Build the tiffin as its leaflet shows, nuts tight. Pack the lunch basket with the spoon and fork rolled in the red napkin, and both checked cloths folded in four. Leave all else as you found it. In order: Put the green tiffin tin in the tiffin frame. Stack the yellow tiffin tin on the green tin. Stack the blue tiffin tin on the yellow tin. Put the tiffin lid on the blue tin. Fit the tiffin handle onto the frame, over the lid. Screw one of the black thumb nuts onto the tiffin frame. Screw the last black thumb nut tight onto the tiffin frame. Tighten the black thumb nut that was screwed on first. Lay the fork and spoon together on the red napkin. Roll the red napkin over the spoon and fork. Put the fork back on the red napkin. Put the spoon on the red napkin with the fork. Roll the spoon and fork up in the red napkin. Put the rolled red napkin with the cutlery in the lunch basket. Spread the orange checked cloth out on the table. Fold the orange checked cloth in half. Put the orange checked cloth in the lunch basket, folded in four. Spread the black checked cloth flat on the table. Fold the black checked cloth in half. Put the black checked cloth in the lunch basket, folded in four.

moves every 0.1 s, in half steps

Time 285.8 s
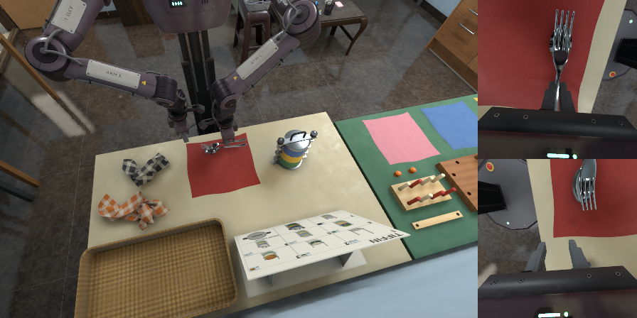C560 R445699387500600500523500403040e377600380 L488704382500600500476500597007e544591404

hold
hold
hold
L501510502500502500500
L501520502
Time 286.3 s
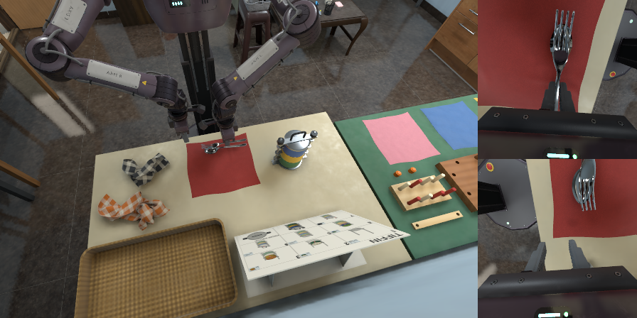C560 R445698386500600500523500403040e377600380 L488705382500600500477500597007e544591404

L500524504
L501524502
L501518502
L501510502
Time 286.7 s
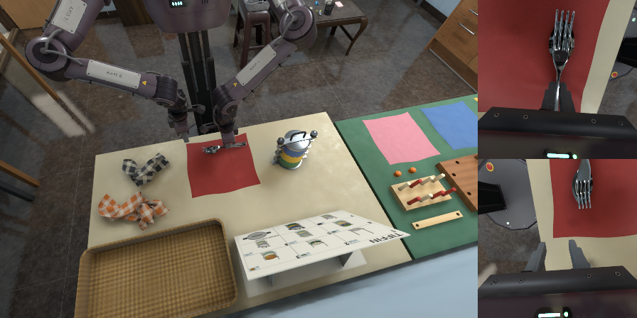C560 R445699386500600500523500403040e377600380 L489710382500600500477500597007e542594405

L499508503
L499506503
hold
L504502503
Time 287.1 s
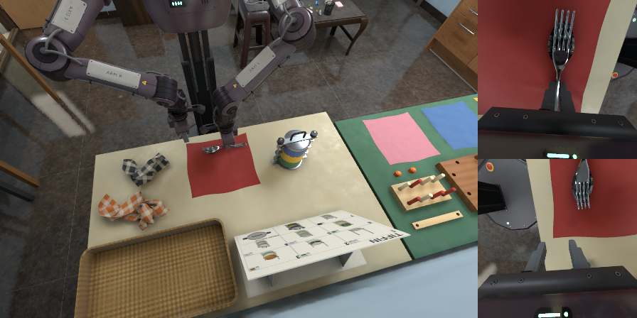C560 R445698387500600500523500403040e377600380 L488712382500600500477500597007e542595405

hold
hold
L501500502499500498510
L501500502499500498509
